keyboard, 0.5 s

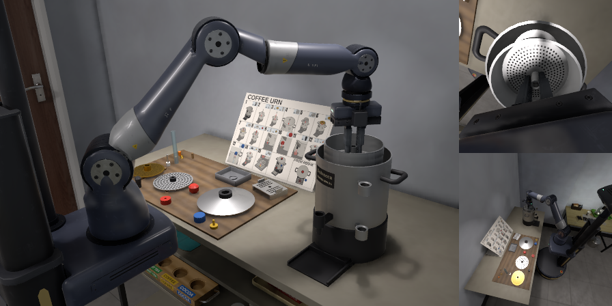R 288 405 967, 0 100 0, 100 0 1, 16. Base. Camera 1460, -2 38 93, 100 6 0

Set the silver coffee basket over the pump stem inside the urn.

> f43 x7
